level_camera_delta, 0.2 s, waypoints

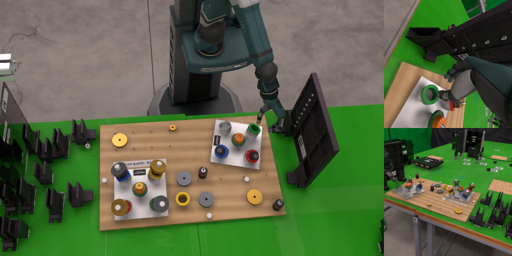R 355 1349 758, -34 90 -27, 88 20 -43, 36, tips 15 21 125, 21 72 125, 4 73 125. Base. Camera 1448, 5 88 48, 100 -6 0

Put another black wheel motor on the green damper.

R506490472499511493507t500496500i500503500m500503500
